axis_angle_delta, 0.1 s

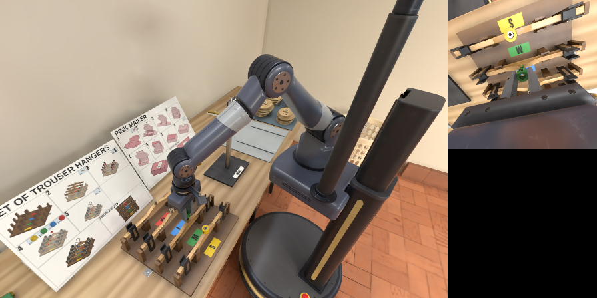R 235 533 139, -1 1 -100, -27 96 1, 23. Base. Camera -172 795 776, 55 -58 -60, -71 -70 4

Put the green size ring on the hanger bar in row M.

position: 0.0 0.0 -0.3; rotation: 0.89 0.45 -0.03 0.1; gripper: 0.0
base: 0.0 0.0 0.0
